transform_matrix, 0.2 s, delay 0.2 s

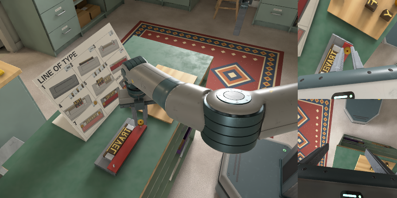R 425 -174 1095, 0 0 -100, 0 100 0, 128. L 684 336 914, 0 0 -100, -86 -50 0, 23. Camera 450 789 1604, 27 -62 -74, -93 -37 -3
right matrix: -1.000 0.001 -0.002 0.425 0.001 1.000 -0.001 -0.174 0.002 -0.001 -1.000 1.095; gripper: 0.128
left matrix: 0.502 -0.865 0.000 0.684 -0.865 -0.502 -0.002 0.336 0.002 0.001 -1.000 0.914; gripper: 0.023

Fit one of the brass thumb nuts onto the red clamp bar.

right matrix: -1.000 0.000 -0.001 0.425 0.000 1.000 -0.001 -0.174 0.001 -0.001 -1.000 1.095
left matrix: 0.502 -0.865 0.000 0.684 -0.865 -0.502 -0.003 0.337 0.003 0.001 -1.000 0.907; gripper: 0.000
